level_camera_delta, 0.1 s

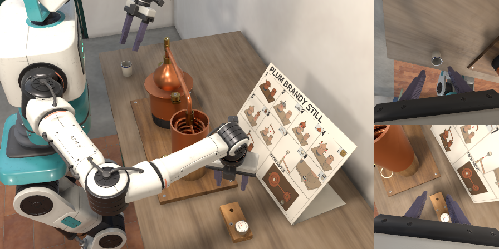R 115 928 772, 7 95 29, 97 0 -25, 58. L -241 923 1491, -35 87 -36, 72 0 -70, 68. Base. Camera 1053, -1 67 74, 100 1 0

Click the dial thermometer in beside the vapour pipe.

R506514462500500500500 L500500500500500500500 B500500500
